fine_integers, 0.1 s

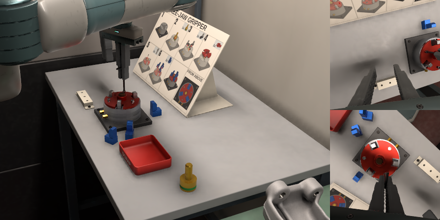R 547 180 138, 0 0 -100, -33 94 0, 4. L 578 334 144, -4 -20 -98, -27 -94 20, 42. Base. Camera -148 -961 735, 53 70 -48, 80 -60 1
54722,17993,13844,5234,-30961,57,440,57841,33439,14350,29077,-4034,-214,4231,0,0,0

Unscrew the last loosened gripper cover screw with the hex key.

54792,17999,13824,14051,-28064,-65,0,57855,33442,14346,29084,-4034,-217,4231,7,0,-2
